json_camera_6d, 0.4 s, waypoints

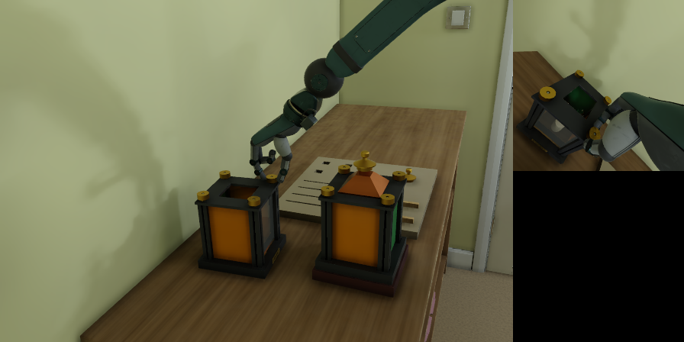R 31 10 1013, 6 92 38, -93 -8 35, 14, tips 17 26 124, 15 65 124, 7 44 69. Base. Camera 1353, -6 -92 -38
{"arm": {"position": [0.031, 0.010, 1.013], "rotation": [-0.353, 0.376, -0.857, -0.933, -0.080, 0.350], "gripper": 0.014, "thumb": [0.017, 0.026, 0.124], "index": [0.015, 0.065, 0.124], "middle": [0.007, 0.044, 0.069]}, "base": [0.000, 0.000, 0.000]}

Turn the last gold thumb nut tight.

{"arm": {"position": [0.031, 0.009, 1.014], "rotation": [-0.353, 0.375, -0.857, -0.934, -0.080, 0.349], "gripper": 0.005, "thumb": [0.000, 0.033, 0.124], "index": [0.030, 0.059, 0.125], "middle": [0.007, 0.044, 0.069]}, "base": [0.000, 0.000, 0.000]}
